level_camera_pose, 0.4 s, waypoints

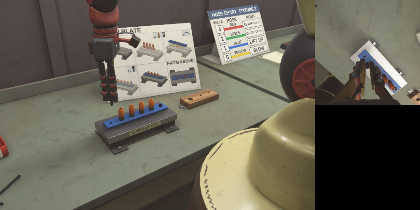R -139 366 726, -1 100 2, 10 -2 99, 10. Base. Camera 1392, 0 49 87, 100 0 0
R465592432499600502510498599010 B500500500

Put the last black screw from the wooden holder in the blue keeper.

R463595429500600500506500600000
